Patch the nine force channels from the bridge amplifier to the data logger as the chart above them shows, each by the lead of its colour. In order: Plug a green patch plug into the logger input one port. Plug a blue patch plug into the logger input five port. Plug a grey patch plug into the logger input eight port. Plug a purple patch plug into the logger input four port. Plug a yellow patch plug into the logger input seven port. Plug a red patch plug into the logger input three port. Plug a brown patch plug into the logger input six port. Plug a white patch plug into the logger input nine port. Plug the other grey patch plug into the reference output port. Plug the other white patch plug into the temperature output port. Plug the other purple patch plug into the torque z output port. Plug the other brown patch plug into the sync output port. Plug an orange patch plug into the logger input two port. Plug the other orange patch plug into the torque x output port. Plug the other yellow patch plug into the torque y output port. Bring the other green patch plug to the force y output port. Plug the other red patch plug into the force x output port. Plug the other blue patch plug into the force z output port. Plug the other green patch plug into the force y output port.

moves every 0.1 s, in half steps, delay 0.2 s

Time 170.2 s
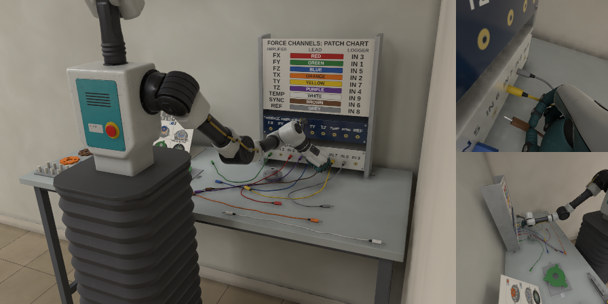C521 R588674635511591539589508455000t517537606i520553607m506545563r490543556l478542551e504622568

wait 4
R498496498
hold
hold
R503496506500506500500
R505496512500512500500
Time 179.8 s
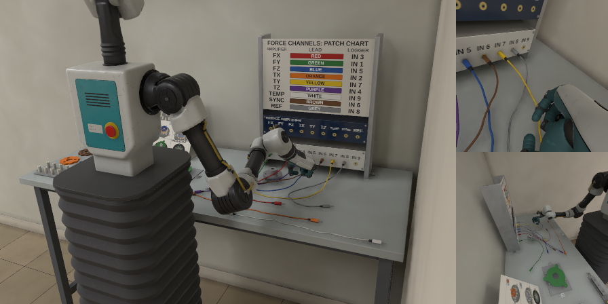C521 R563665603498594533599498511010t518529606i517565608m507544574r490540566l479539560e499638518

R432500456490458497500
R432500458492458499500
R428500460494458499500
R426500461494458499500
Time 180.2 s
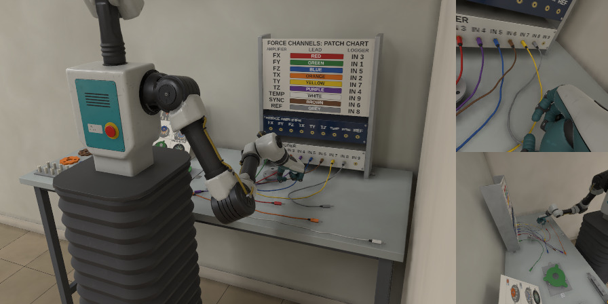C521 R550665593493597525592497538010t518529606i517565608m507544574r490540566l479539560e500634499

R424502463494458501500
R422502463496458500500
R419502465496458502500
R415502466498458502500
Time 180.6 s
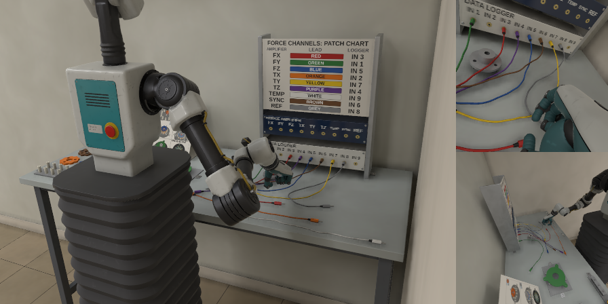C521 R536666585487597518578498563010t518529606i517565608m507544574r490540566l479539560e502624483

R413502466498458504500
R408502464500458504500
R408504464500460504500
R408512464503462506500
